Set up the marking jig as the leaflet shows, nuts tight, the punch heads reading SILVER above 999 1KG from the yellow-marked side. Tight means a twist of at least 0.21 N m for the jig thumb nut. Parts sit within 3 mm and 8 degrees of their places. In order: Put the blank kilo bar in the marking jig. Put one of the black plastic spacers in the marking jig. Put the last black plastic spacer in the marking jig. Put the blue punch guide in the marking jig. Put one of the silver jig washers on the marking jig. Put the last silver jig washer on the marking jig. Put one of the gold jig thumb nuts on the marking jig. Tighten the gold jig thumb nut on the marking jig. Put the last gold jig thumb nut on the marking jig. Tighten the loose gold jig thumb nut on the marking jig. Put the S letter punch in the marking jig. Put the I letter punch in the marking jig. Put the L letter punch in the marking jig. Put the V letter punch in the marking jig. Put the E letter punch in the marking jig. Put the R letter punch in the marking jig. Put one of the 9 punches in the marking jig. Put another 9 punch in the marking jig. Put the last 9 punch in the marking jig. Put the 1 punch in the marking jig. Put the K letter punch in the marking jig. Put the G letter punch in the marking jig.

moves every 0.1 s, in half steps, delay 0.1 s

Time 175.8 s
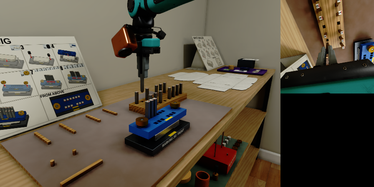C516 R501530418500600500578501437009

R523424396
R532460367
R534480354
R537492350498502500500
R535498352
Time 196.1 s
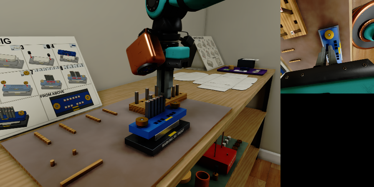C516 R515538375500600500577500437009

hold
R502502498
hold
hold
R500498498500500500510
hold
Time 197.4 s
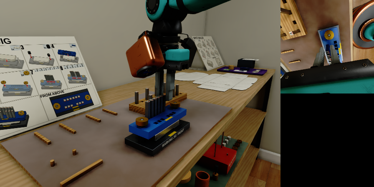C516 R515539375500600500577500436019

R503434541500498500500
R503450578
R507470607
R508488627
R508496635502498498500
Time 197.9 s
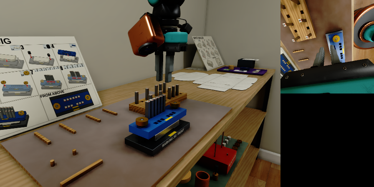C516 R516529387500600499577500437019

R508504635
R509514629502498498500
R507542603
R506568572
R502582537
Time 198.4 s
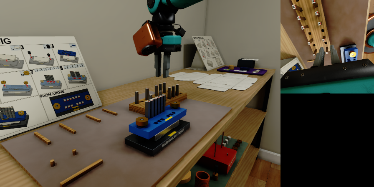C516 R517533412500600499578499438019

R502580514
R502566502
R500550498
R501530496
hold
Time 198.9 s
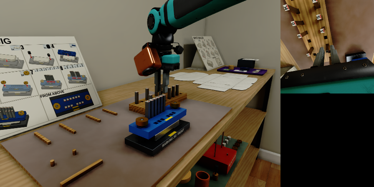C516 R517547415500600500578500438019

hold
hold
hold
R500496498500498500481
hold
hold
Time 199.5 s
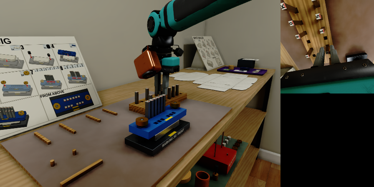C516 R517548415500600500578500438009

hold
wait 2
R500476498
R500452498
R500418498
R501394496
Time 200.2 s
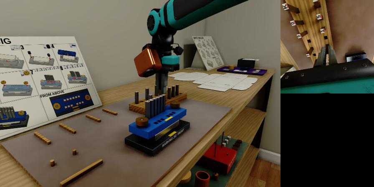C516 R517546415500600500579500438009

R500374488
R499368471500502500500
R494390436
R490420401
R487454372
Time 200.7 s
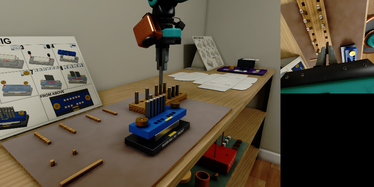C516 R517524412500600500578500438009

R483478355
R484492351500502502500
R484496349
R484498349
R484500349
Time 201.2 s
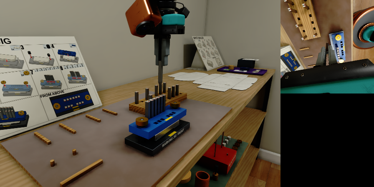C516 R514518386500600501578500437009

R483516359
R484532374498502500500
R485554406
R488568439
R491568468
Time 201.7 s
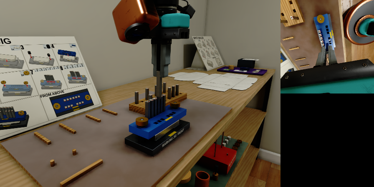C516 R511522360500600501577500436009

R495556483
R497534491
hold
R500504498
hold
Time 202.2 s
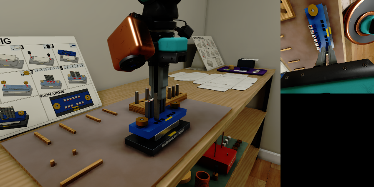C516 R509533355500600500577500436009

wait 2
R500500498
R500506498
R500510498500498500500
R502512498
R502512498
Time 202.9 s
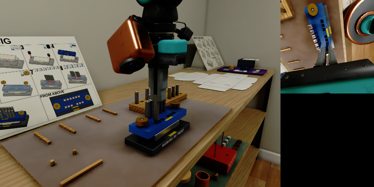C516 R509534355500600500577500436009

R502514498
R502514498
R500514498
R502512498
R500512498
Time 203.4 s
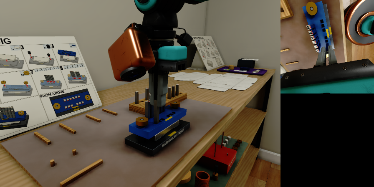C516 R509537355500600500578500437009

R502514498
hold
R502506498
hold
hold
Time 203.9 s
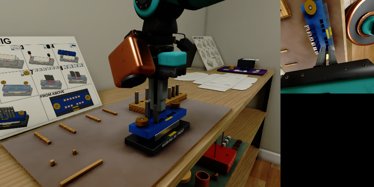C516 R509540355500600500578500437009

R500498498500500500510
hold
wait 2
R502498500
hold
hold
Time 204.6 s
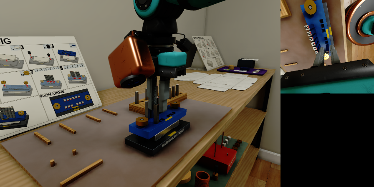C516 R509540355500600500578500437019

hold
R502478498
R502456502
R500438522
R498436550
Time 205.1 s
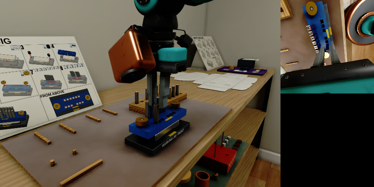C516 R509536356500600500578500437019

R496452588
R495472619
R493488639
R494496645
R494498647
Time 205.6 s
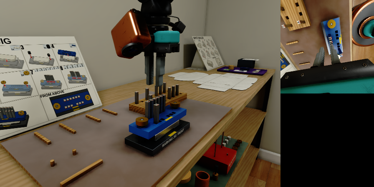C516 R508529375500600500578500437019

R494498647
R494498647502498500500
R494500645
R494502645
R495508641
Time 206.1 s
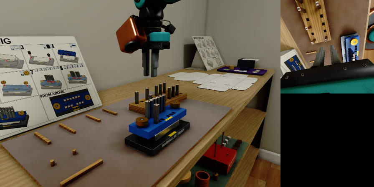C516 R507529404500600499578500437019

R495534619
R497564591
R497584552
R498586522
R499572506
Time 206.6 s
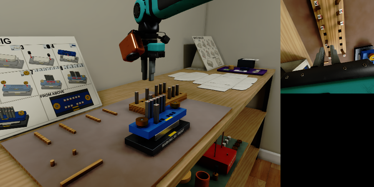C516 R506539424500600500578500438019

R500554498
R500532498
hold
hold
hold
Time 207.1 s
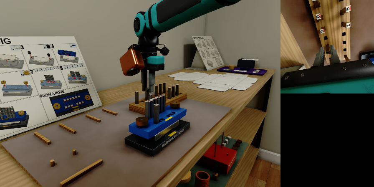C516 R506548425500600500578500438019

R500498498
hold
R500498498500500500481
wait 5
R501476496
R501454496
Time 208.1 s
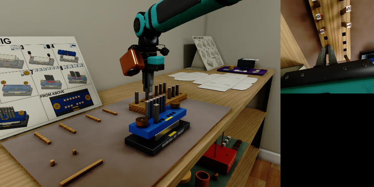C516 R506548425500600500578500438009

R501422496
R501398496
R501380492
R503372480
R507388446
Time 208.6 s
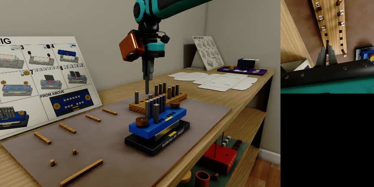C516 R506534424500600500578500438009

R510412413
R514446381
R514472365
R515488357
R516496355500502500500
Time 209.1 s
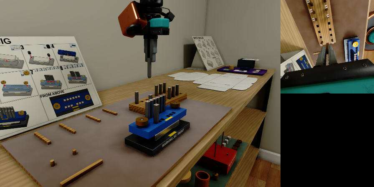C516 R507518409500600500578500438009

R518496355
R518498355
R518498355
R517500357
R514516366
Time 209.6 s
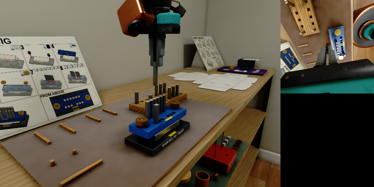C516 R511518381500600501578501437009

R509534382
R504556414498502500500
R497568445
R496566473
R496552485
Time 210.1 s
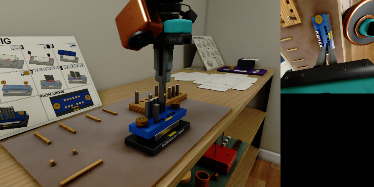C516 R512526360500600501577500436009

R499532492
hold
hold
R500498500
hold
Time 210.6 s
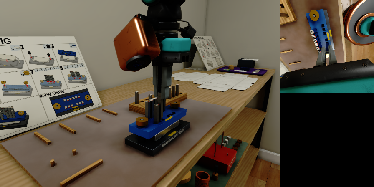C516 R511533358500600500577500436009

hold
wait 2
R500502498
R500508498
R500512498500498500500
R500514498
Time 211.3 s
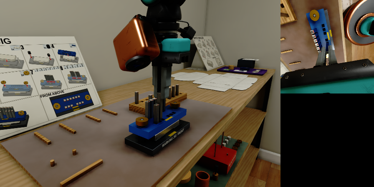C516 R511533358500600500577500436009

R502514498
R502514498
R502514498
R502512498
R500512498
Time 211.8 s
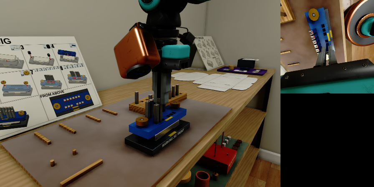C516 R511537358500600500578500437009

R500512498
R500512498
R502508498
hold
hold
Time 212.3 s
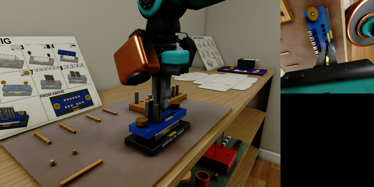C516 R511539358500600500578500437009

hold
hold
R502500498500500500510
hold
hold
hold
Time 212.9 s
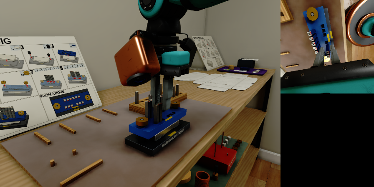C516 R511540358500600500578500437019

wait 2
R500476498
R500456502
R502438523
R504436549
R506452588
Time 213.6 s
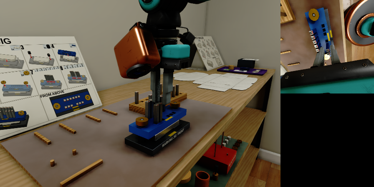C516 R511535359500600500578500437019

R505472616
R506490635
R509496641
R509498641
R511498642
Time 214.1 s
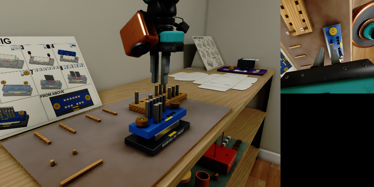C516 R512529380500600499578500437019

R509498643
R509498643
R507498643502498500500
R509500643
R509502641
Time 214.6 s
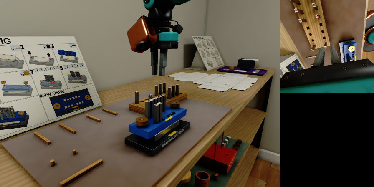C516 R514529408500600499578500437019

R508510637
R506538612
R505566582
R503584545
R503582521
